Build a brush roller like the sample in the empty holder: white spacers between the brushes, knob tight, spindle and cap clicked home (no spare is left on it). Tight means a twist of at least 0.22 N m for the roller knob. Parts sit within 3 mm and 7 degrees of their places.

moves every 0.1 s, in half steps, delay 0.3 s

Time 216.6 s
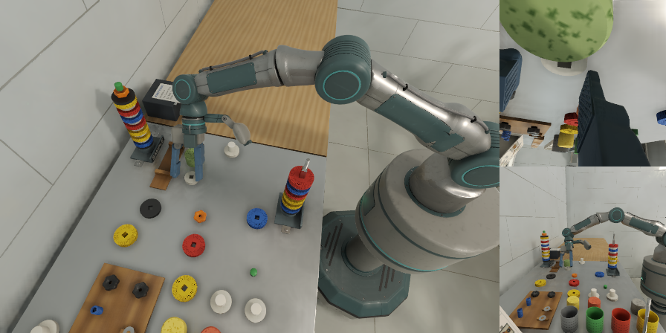C556 R465670352502581442599489489056e550582368

R512470551
R514484534500498500500
R512494518496500499500
R509506504
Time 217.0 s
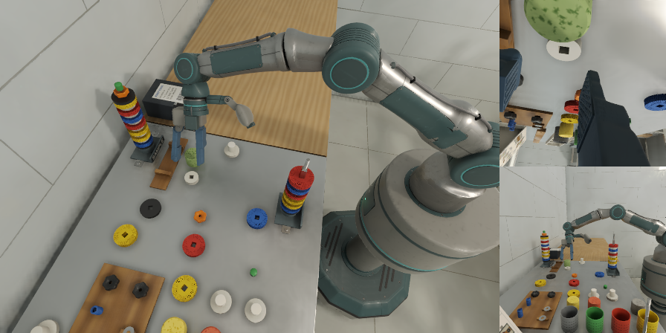C556 R467659362502582443599490488056e554578372

R505514497
R503510495
hold
hold
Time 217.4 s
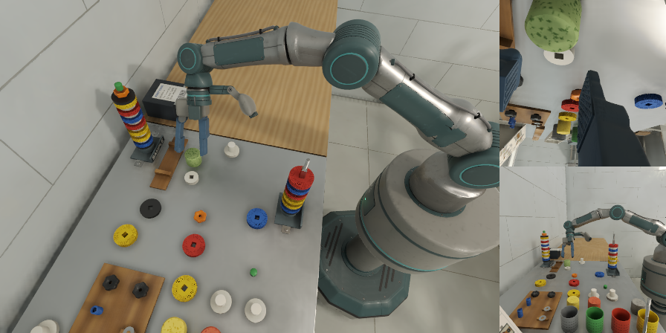C556 R469660366502581442599489488056e554579374

hold
R501504487
R498514472
R494530456
